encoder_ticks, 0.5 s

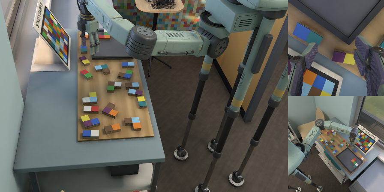R joints -17 103 86 95 76 93 77, 678 -275 67, 0 0 -100, -41 91 0, 66. Torso joints 583. Base. Camera 943 936 879, -32 -68 -66, -93 35 9
1852,3225,3027,3124,2916,3103,2929,66,583,0,0,2048

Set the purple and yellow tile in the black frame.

1809,3201,3031,3106,2942,3105,3124,66,583,0,0,2048
